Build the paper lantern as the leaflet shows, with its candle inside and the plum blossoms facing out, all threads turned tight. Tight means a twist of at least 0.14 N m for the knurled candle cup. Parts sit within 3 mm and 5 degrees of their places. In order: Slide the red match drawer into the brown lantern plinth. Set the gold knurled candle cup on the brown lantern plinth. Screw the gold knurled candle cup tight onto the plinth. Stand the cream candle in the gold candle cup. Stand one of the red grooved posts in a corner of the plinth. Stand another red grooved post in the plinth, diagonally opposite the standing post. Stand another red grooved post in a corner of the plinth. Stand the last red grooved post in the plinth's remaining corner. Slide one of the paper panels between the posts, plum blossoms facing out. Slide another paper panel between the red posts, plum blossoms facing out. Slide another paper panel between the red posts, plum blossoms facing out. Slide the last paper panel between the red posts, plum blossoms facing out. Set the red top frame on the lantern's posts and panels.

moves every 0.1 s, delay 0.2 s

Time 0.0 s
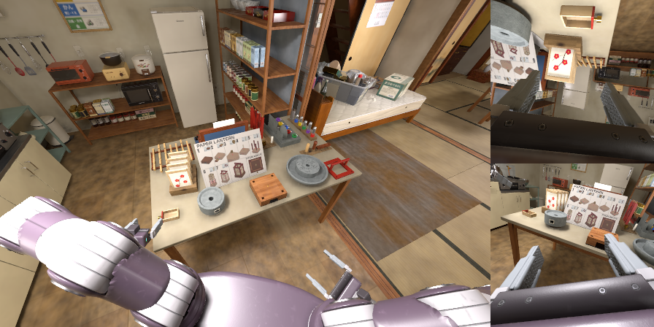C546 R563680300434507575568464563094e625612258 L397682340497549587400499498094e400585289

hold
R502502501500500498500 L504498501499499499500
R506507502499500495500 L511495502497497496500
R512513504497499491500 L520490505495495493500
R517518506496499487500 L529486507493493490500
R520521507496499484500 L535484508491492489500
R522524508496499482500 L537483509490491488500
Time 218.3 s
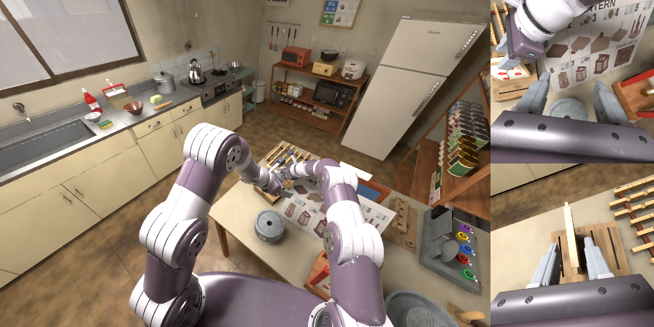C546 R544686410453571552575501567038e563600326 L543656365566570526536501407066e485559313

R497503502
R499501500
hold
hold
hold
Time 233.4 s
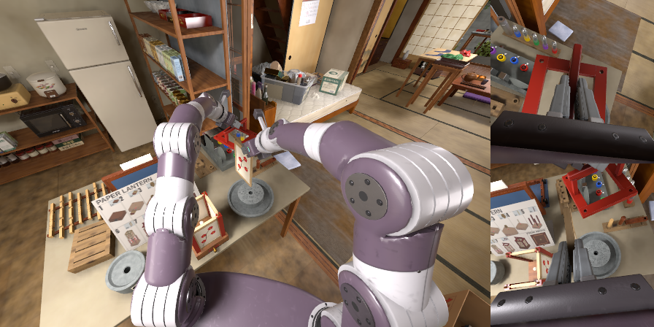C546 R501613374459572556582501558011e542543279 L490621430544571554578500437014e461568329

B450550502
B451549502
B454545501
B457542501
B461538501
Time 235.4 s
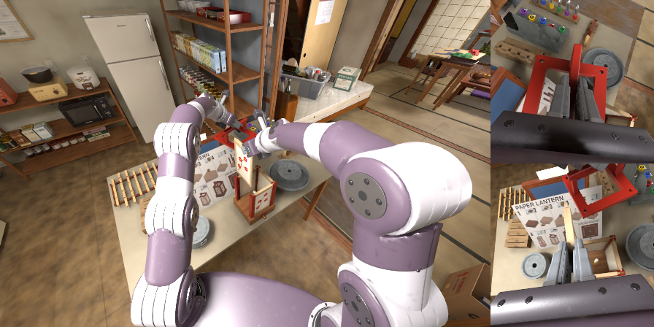C546 R501613374459572556582501558011e543544280 L490620430545571555578499437014e462568330

R504516497
R504514497500501499500
R503508498
hold
hold
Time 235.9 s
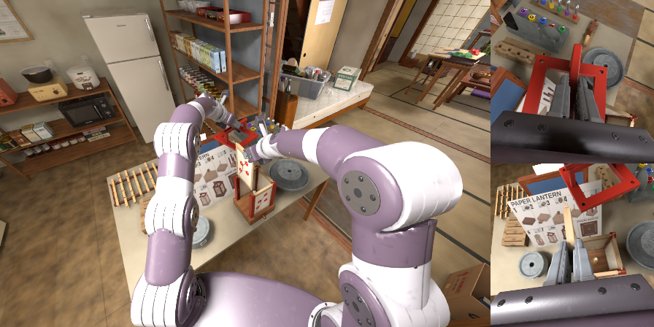C546 R502620373460572557582501557011e543545281 L490621430545571554578500437014e462568330

hold
R499503499
R498506501
R498506501
R499505500
R500507499
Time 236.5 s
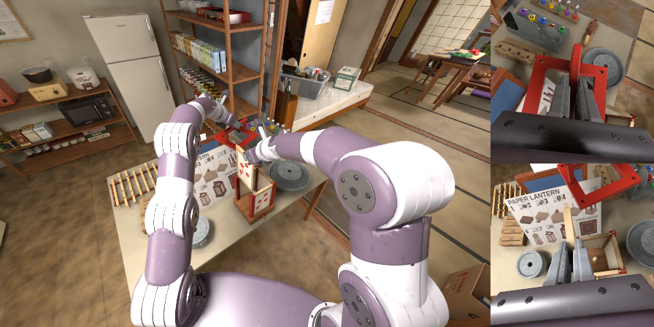C546 R502622374460572557582500557011e542545283 L490621430544571554578500437014e462568330

R501510498
R501510498
R501507498
R501507499
R501507499
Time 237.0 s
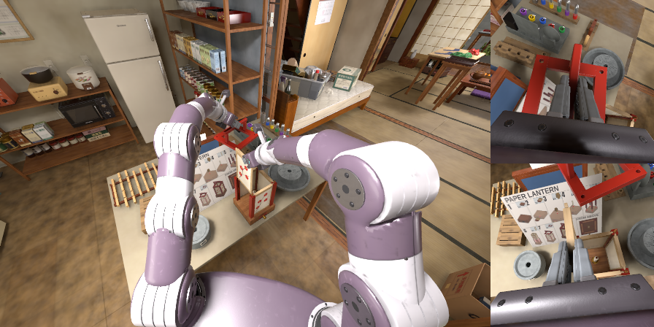C546 R501627374460572557582501557011e542547285 L490621430545571554578499437014e462568330

hold
hold
hold
hold
R500508498500500500505
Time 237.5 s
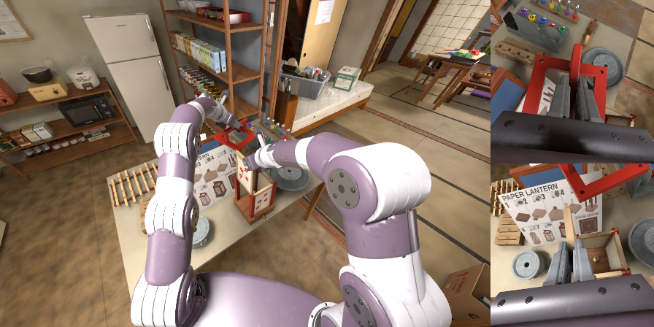C546 R502629374460572557582500557011e541548285 L490621430545571554578499437014e462568330

R500519498
R501528498
R501534498
R501539498
R501541498501499500500
R501541497
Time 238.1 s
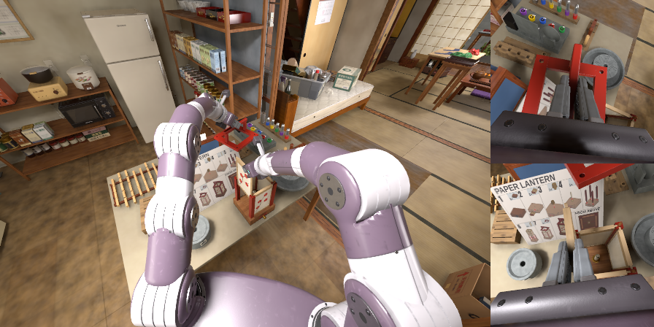C546 R502641374460572557582501557011e540555289 L490621430545571554578499437014e462568330

R501541497
R501539498
R501536498
R501530498
R501523498
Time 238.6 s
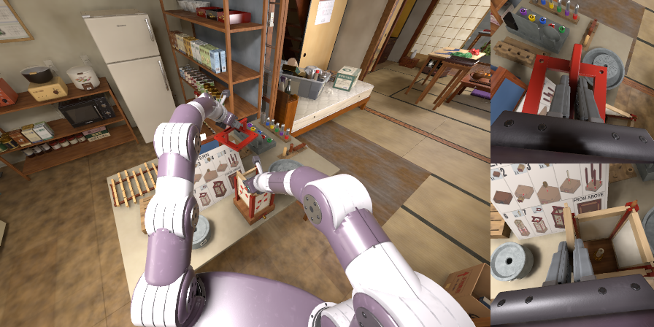C546 R502663373460572557582500558011e540573292 L490621430545571554578500437014e462568330

R501517499
R501513498
R501507498
R500502498
hold
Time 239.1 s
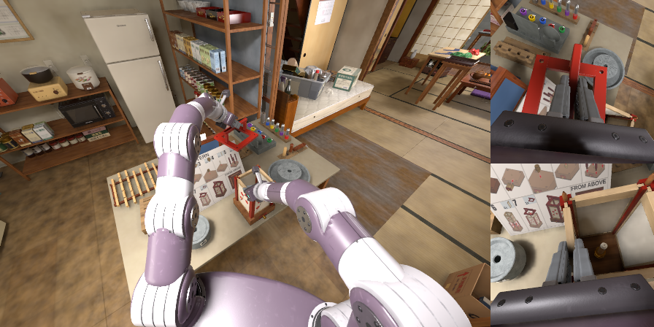C546 R502675373460572557582500558011e539584293 L490621430545571554578499437014e462568330

hold
R501502498499500500527
hold
hold
R500498499
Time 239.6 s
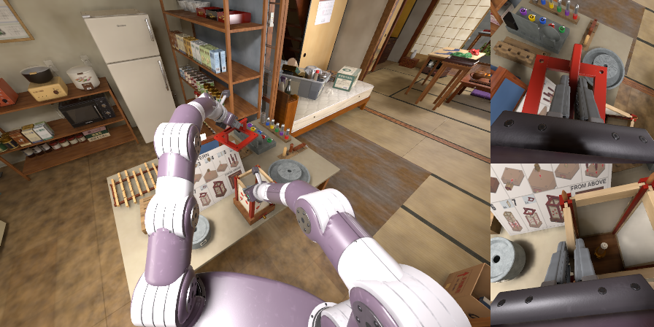C546 R502676373460572557582500558028e539584293 L490621430545571554578499437014e462568330

R501497498 L501498497
R504491494 L504503491500501500500
R507483489 L509508485500503500500
R510475482 L514513477500504500500
R513469476 L518517470500505500500
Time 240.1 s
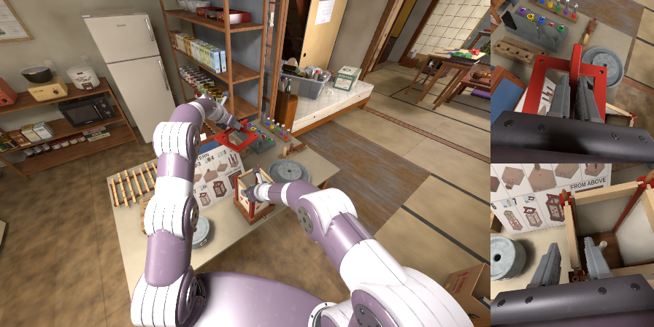C546 R503674372460572557582500558038e540583292 L491622428545571554577499436014e462567329

R514467468 L521520465500506500500
R513468463e510467468 L522523463500507500500
R511471463e509467470 L523525461500507500500
R509474466e507469476 L523525462500507500500
R507481474e505473484 L522525462500507500500
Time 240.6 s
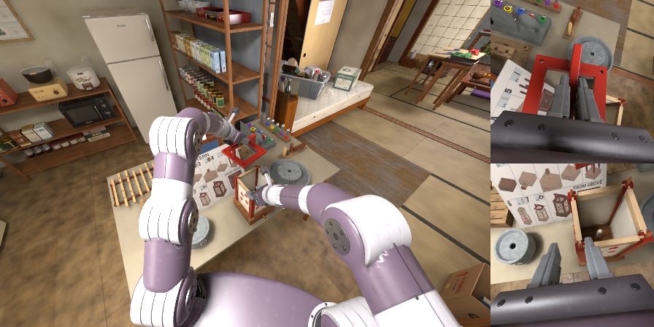C546 R509658357460571557582500558038e544568279 L501633413550571550570500429014e465560323

R505487482e503480492 L521524463500507500500
R502493490e501487498 L520522466500507500500
L517518471500506500500
L512513478500504500500
R500500498 L509509484500503500500
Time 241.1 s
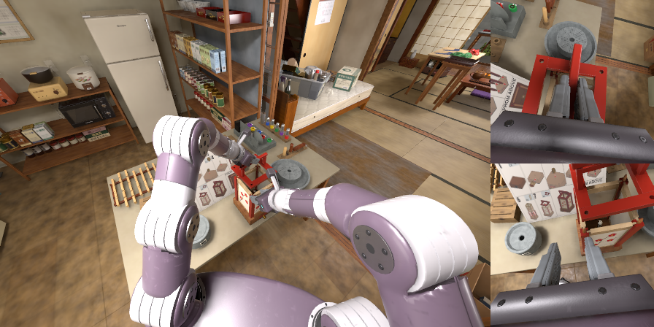C546 R512649348460572557582500558038e547556270 L512645394556571544561501421014e470557319

L505504491
hold
hold
hold
hold
hold
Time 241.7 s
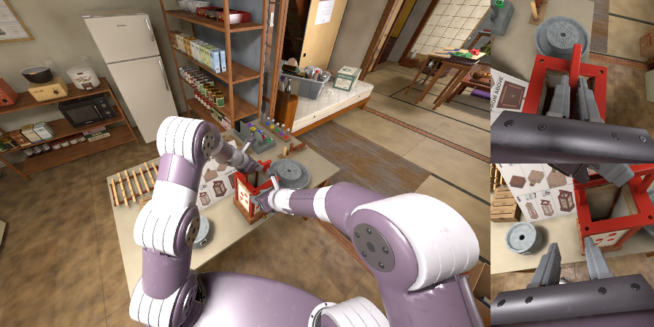C546 R512650348460572557582500558038e547555270 L516649389557571542558500419014e472558318

L499499499
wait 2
L500498499
hold
L500498499500500500505
L498498500
L496498502
L496498502
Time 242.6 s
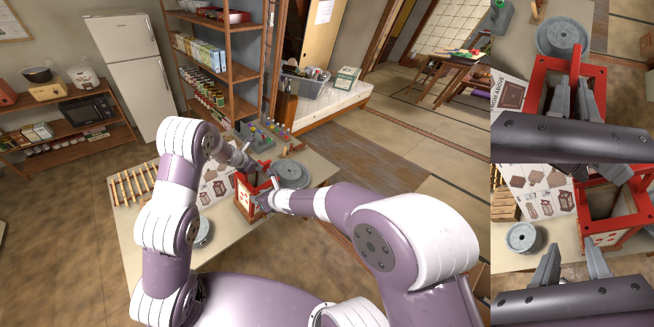C546 R512650348460572557582500558038e547555270 L515649389557571541558500419014e471558318

hold
L499501499
L499505499
L500507499
L500508499
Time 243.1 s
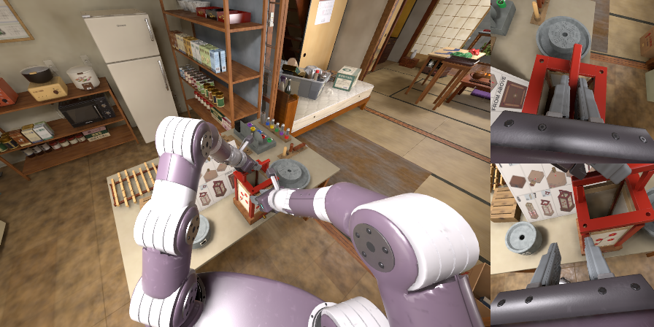C546 R512650348460572557582500558038e547555270 L514649390557571541558500419014e471558319

L500510498
L500511498500500501500
L500507499
hold
hold
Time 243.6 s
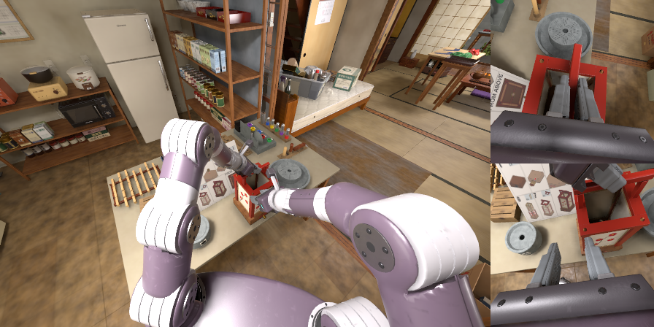C546 R512650348460572557582500558038e547555270 L514654390557571541558501419014e471561321

hold
hold
L500501499500500500536
hold
hold
R500499499
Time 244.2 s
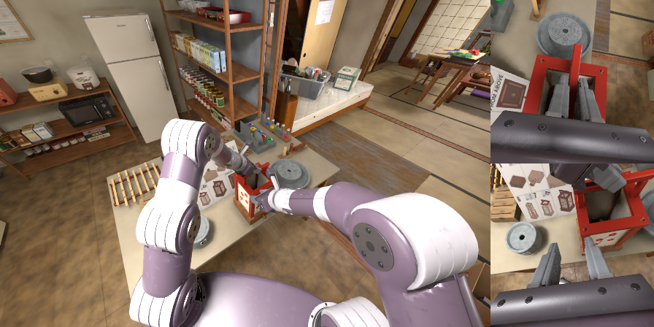C546 R512650348460572557582500558038e547555271 L514655390557571541558501419031e471561322

L499496497
L495490494
L490482491
L484474488
L481467485
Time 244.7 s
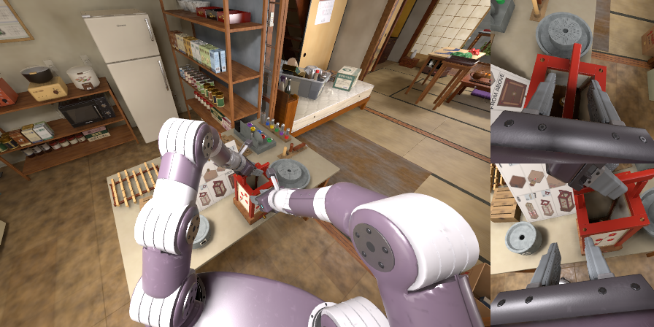C546 R512650348460572557582500558038e547555270 L513652389557571541558501419050e471560320

L478462483
L478461482
L480463484
L483470487
L487478490
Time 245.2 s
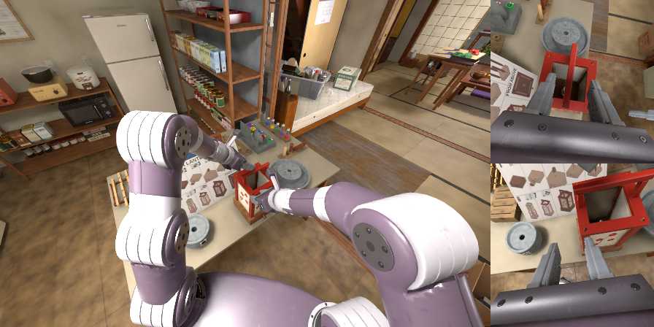C546 R512650348460572557582500558038e547555271 L502634381557571542558501419050e464548307

L492485493
L497492496
hold
hold
hold
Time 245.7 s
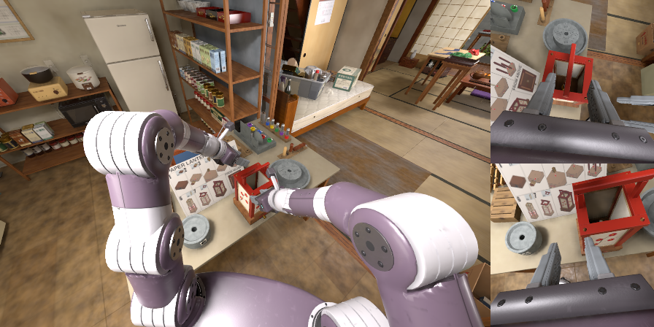C546 R512650348460572557582500558038e547555271 L497626378557571542558501419050e461543298

hold
hold
hold
hold
hold
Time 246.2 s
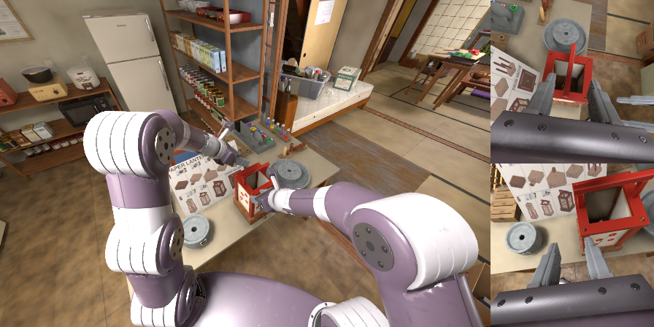C546 R512650348460572557582500558038e547555271 L497626378557571541558501419050e461543298

hold
hold
hold
hold
hold
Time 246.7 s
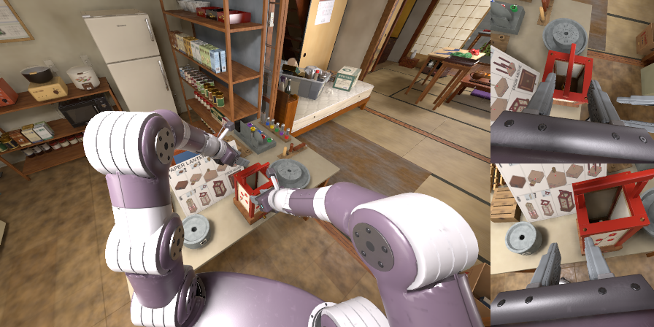C546 R512650348460572557582500558038e547555271 L497626378557571541558501419050e461543298

done
